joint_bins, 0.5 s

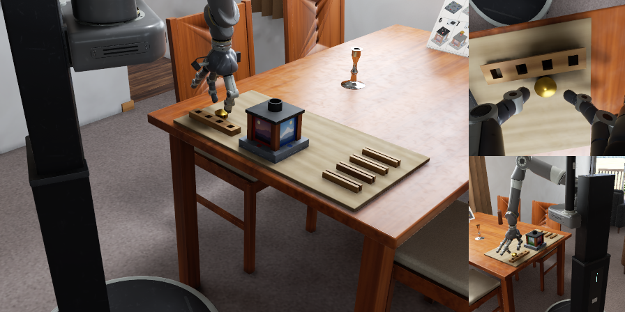R joints -40 59 2 108 0 13 -68, 418 325 77, -1 4 -100, -19 98 4, 57, tips 0 -41 176, 30 125 157, 0 39 178, -30 124 157. Torso joints 938. Base. Camera -96 -1181 765, 30 82 -49, 94 -35 -1

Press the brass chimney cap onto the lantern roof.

127 131 127 125 127 128 128 97 128 128 128 128 128 128 128 128 128 128 128 128 128 128 128 128
